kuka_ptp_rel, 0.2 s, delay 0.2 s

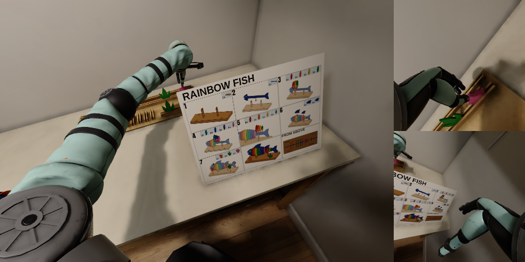R joints 154 62 -85 110 141 -109 116, 422 -59 1177, -1 0 -100, 100 0 -1, 81, tips 13 -11 103, 18 88 105, 3 89 106. L joints 78 56 -47 51 64 -90 82, 712 475 848, -5 13 -99, -70 -71 -5, 12, tips 13 -27 105, 18 -52 105, 3 -51 105. Torso joints 147. Base. Head 30 37. Camera 202 44 1251, 51 40 -76, 48 -87 -13

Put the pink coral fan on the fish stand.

L: PTP_REL {A1 -0.93, A2 -0.25, A3 -0.15, A4 0.09, A5 -0.67, A6 1.01, A7 0.28}
L: GRIP(11.6)
